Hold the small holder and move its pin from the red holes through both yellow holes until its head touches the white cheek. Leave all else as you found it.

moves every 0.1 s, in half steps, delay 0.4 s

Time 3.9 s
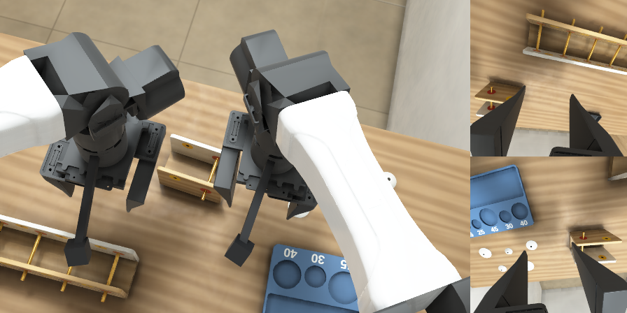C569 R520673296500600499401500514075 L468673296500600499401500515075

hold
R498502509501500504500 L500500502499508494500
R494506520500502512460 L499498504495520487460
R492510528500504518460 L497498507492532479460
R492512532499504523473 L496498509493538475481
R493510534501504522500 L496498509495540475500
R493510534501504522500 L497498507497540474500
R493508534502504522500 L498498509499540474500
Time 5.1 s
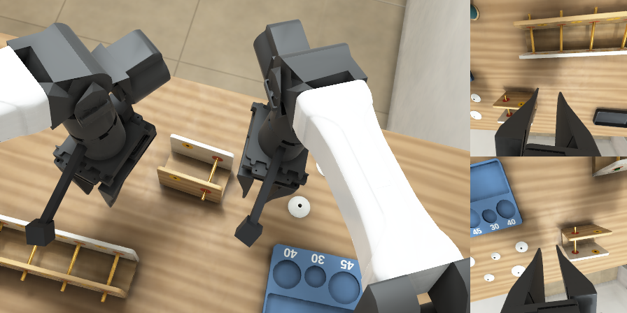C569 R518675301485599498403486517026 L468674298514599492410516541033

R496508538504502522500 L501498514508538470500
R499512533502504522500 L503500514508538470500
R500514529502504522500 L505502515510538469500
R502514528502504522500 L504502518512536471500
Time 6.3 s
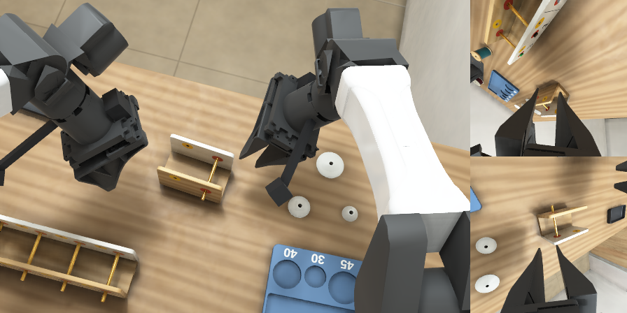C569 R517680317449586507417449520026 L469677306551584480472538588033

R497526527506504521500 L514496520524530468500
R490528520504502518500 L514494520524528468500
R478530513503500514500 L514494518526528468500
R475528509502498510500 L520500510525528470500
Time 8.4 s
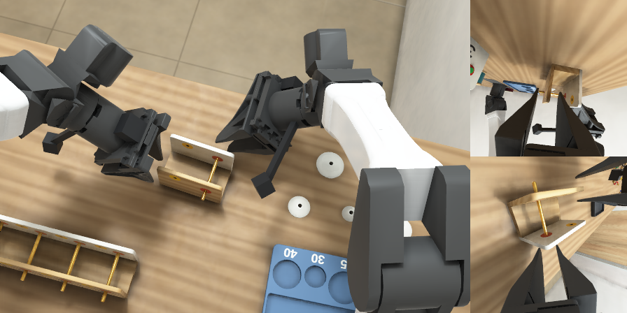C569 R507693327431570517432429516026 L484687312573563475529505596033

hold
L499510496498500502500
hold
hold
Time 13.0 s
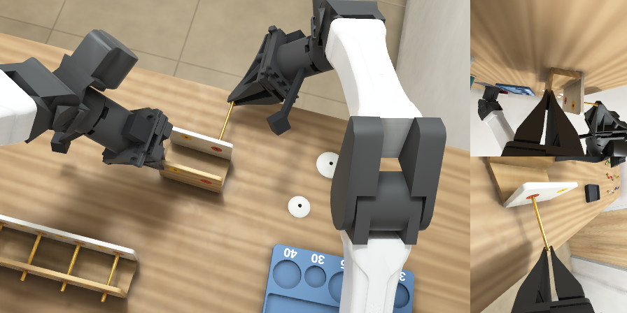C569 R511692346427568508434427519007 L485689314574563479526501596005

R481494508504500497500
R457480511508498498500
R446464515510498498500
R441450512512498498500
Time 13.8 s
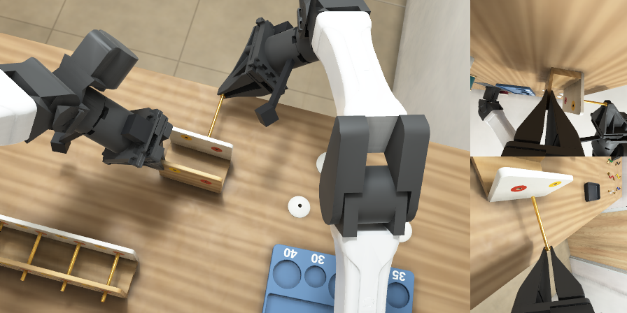C569 R505691349427569507433428517007 L485689314574563479527501596005

hold
hold
hold
R502492502502502498500
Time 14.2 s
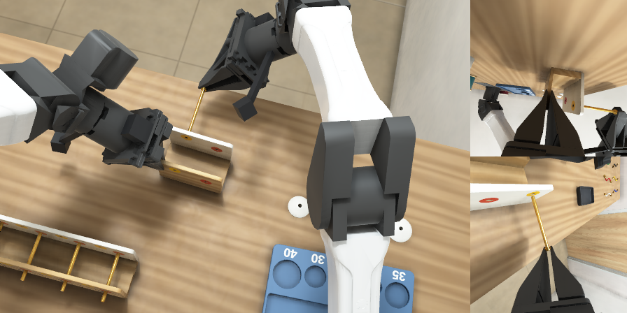C569 R498688349428569507433428516007 L485689314574563479527501596005

R507502496495504495500
R505502493
hold
hold
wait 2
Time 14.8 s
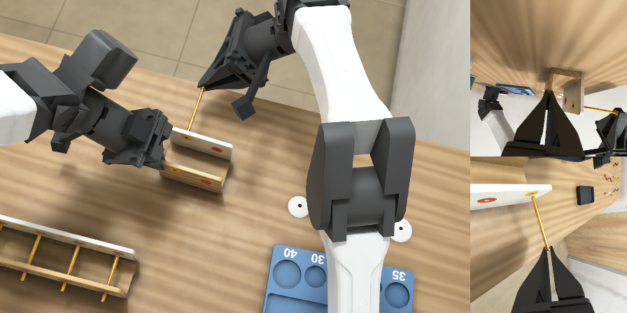C569 R499688350428569508432428516007 L485689314574563479527501596005

R502496498498502500500
R499494496496502501500
R494494489496498501500
R493494485498494500500
R493494487
R494494489500494500500
hold
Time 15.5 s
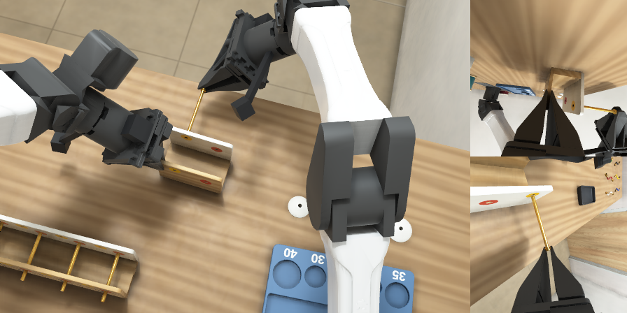C569 R498688349429570507432429518007 L485689314574563479527501596005

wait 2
R491496486498494500500
R489496484498492498500
R488504482494492491500
R490512484490496482500
R495514485487498476500
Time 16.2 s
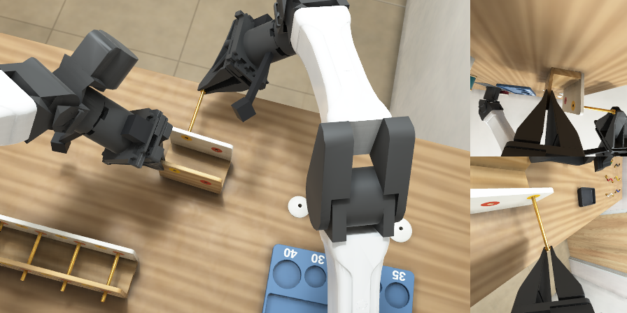C569 R498688348429570506432429517007 L485689314574563478527501596005

R498512488488498474500
R498510492488498474500
R500510492491500475500
R501510494492500483500
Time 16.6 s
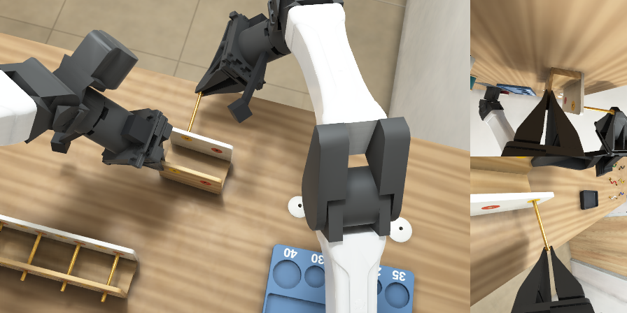C569 R497688347432573504428432516007 L485689314574563478527501596005

hold
hold
hold
L458552454477498527500
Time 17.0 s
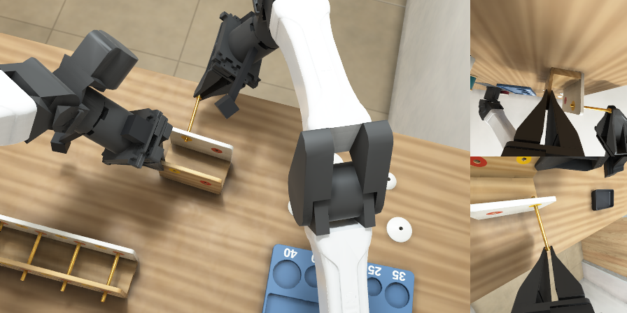C569 R497688345443582499419444518007 L485689314574563478527501596005

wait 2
R506498501502506498500
R513486505506510499500
R511484504508512498500
R509484502508510498500
R507484503506508499500
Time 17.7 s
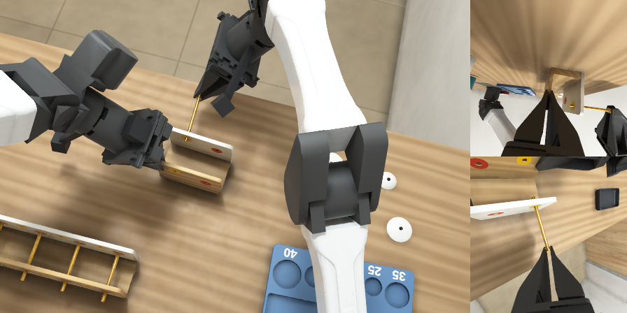C569 R497689345445584499418447519007 L485689314574563478527501596005

hold
hold
R496486491504502499500
R487488478504500499500
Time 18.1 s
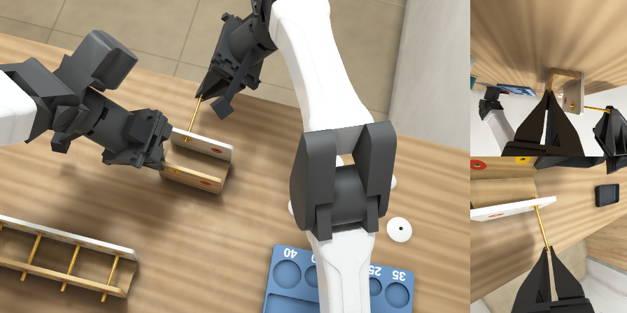C569 R498688345446584503418447522007 L485689314574563478527501596005

R485488468504498499500
R483488465502498500500
R484488464
R485488466
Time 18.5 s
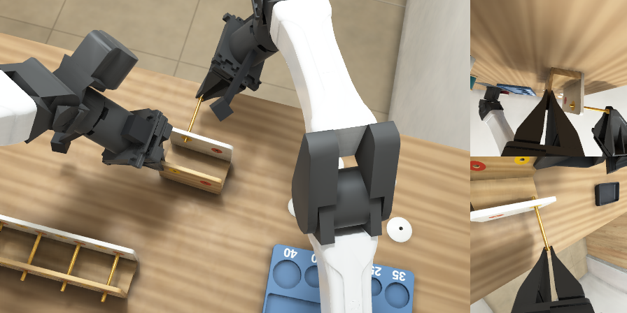C569 R498688345446584504419447523007 L485689314574563478527501596005

R488488474
hold
hold
hold
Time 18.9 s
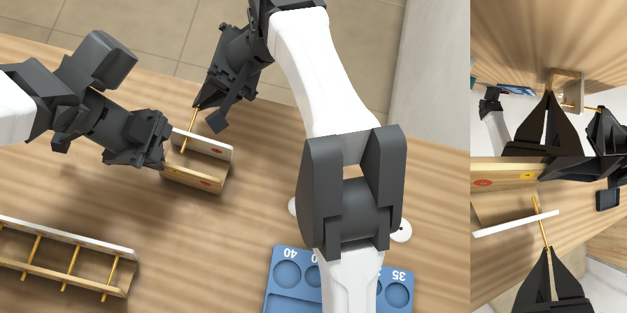C569 R496688340446584504418447522007 L485689314574563478527501596005

R486486482499500504500
R482484471497500505500
R481484467497498507500
R482484473500498508500
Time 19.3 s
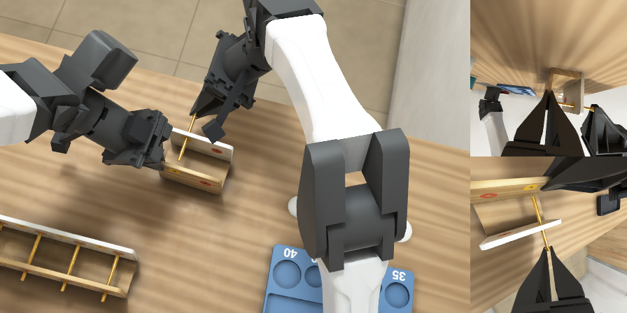C569 R496688337447585504418447522007 L485689314574563478527501596005

R490484480503500514500
R494484481504500522500
R494484481506500527500
R490484480506498531500
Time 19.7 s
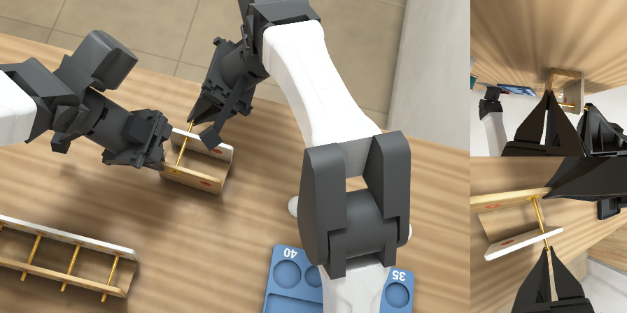C569 R495688335446584503418447522007 L485689314574563478527501596005

R490484480507500533500
R490484482507500533500
R488486480507500523500
R486488482506500511500
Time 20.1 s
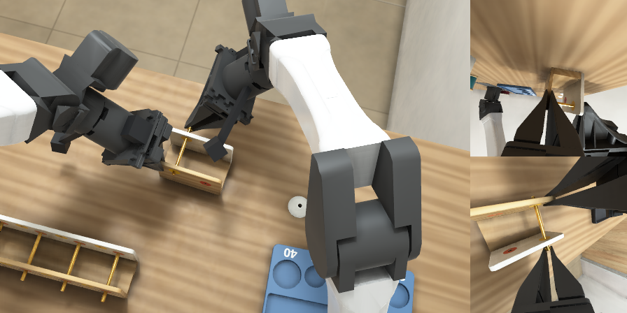C569 R494688332440580505423440521007 L485689314574563478527501596005

R489488486
hold
hold
R489490486499498504517
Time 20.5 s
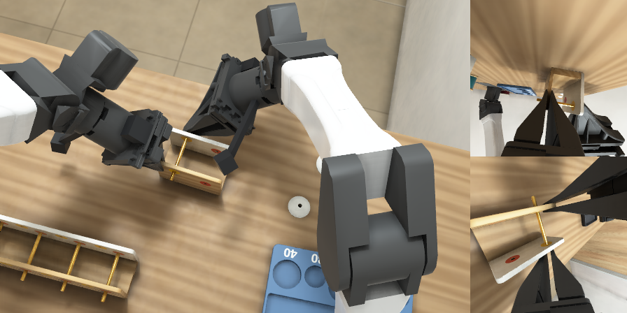C569 R493688330429569509432428517007 L485689314574563478527501596005

hold
hold
hold
R497492495501502504500
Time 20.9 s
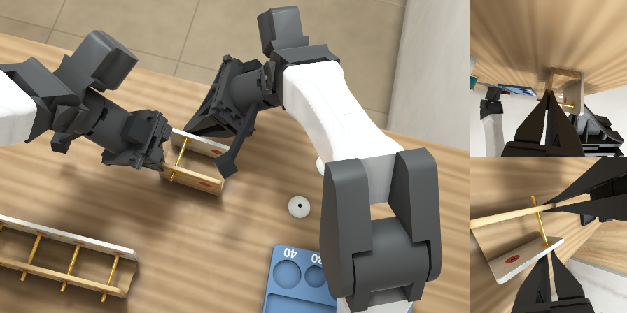C569 R493688330429569511433428517012 L485689314574563478528501596005

R506488511507508507500
R512486518510510510476
hold
hold
hold
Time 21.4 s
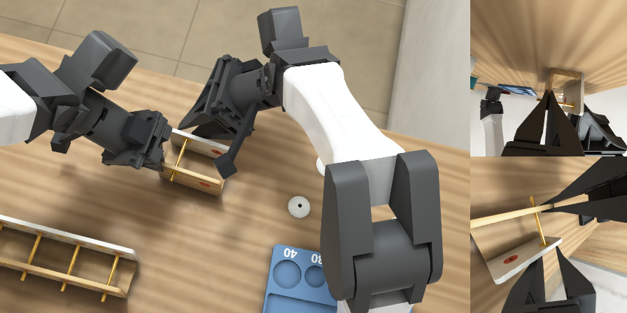C569 R493688330428568512433427517024 L485689314574563478528501596005

hold
hold
R500492500510500498500
R497496496515498495500
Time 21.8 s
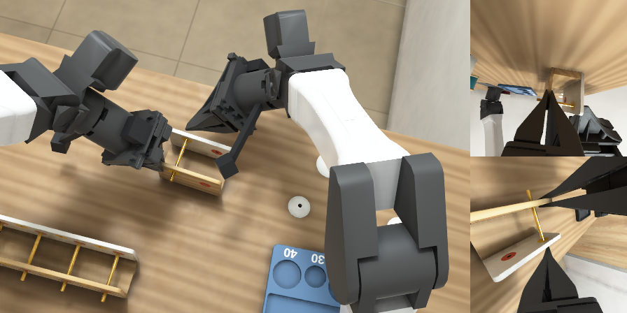C569 R494688332427566517436425516000 L485689314574563478528501596005

R494498493
R493496487507500496500
R490496482
R492496479
R495496485
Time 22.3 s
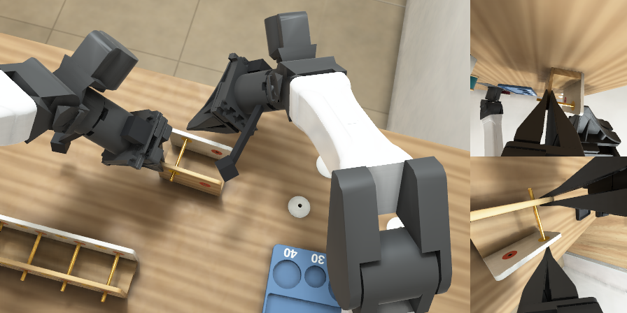C569 R494688332428566519435425513000 L485689314574563478528501596005

hold
hold
R518482509498500500500 L463540477482496522500
R544464526 L466530493485494517500
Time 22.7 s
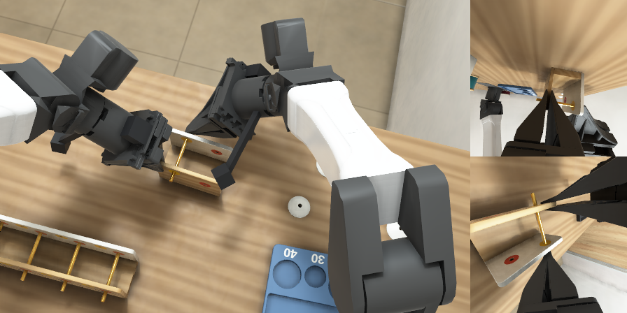C569 R493688330428566522434425511000 L485689314574563478528501596005

R567432527500500502500 L471528496483496516500
R579412518505502503540 L476526493480496514500
R582410501504502501540
R573412489502500502540
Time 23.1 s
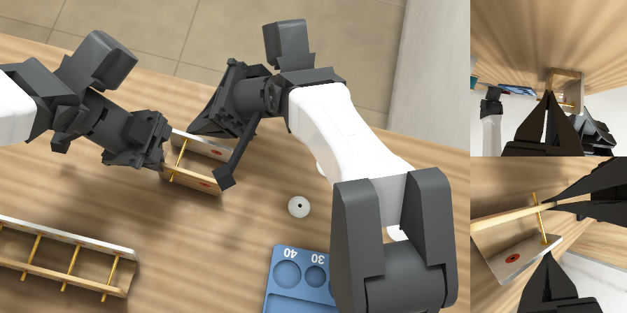C569 R494688331429566522434426511000 L485689314574563478528501596005

R547428492504500501540
R524450497507500503535
hold
hold
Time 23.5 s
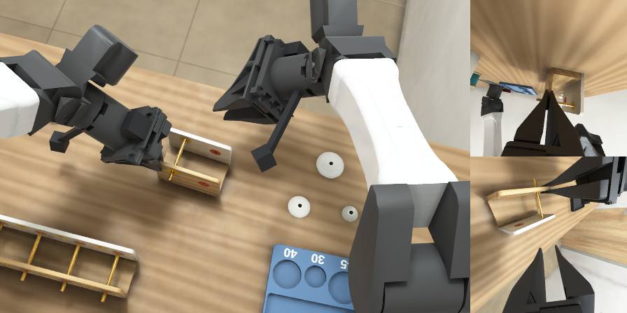C569 R508675333429567522434426512033 L485689315574563475527505596005

hold
R500480500 L479526488
hold
hold
